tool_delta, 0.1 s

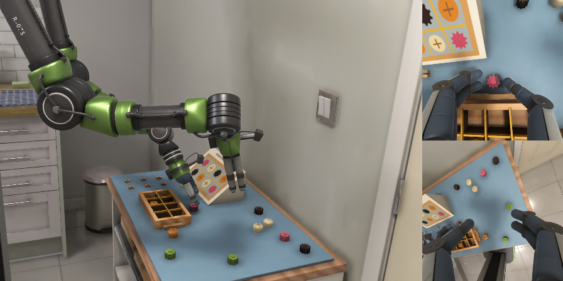R 83 433 1037, 23 94 26, 10 24 -97, 65, tips 0 -42 145, 12 40 146, -12 40 146. L -23 621 1305, 42 87 26, 26 16 -95, 35, tips 0 27 145, 12 -26 146, -12 -26 146. Base. Camera 683, 2 31 95, 100 -5 0

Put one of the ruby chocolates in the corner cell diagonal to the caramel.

R500500500500500500501t500499500i500500500m500500500 L502501502500502499500t500500500i500500500m500500500 B500500500
